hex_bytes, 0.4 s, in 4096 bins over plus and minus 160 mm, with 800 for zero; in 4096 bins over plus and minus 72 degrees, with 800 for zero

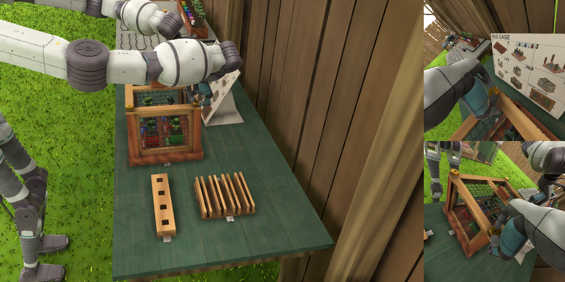R -29 689 1217, 0 100 2, -68 -2 73, 9, tips 24 36 133, 26 77 135, 9 55 80. L -108 692 1557, 0 100 0, -18 0 -98, 9, tips 24 -36 133, 26 -77 135, 9 -54 80. Base. Camera 939, 2 58 82, 100 -3 0

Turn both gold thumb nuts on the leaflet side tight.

8067E27F88117FFB16FFF80080080080080080080080080080E7E07FB7FB803B32FFF800800800800800800800800800800800800
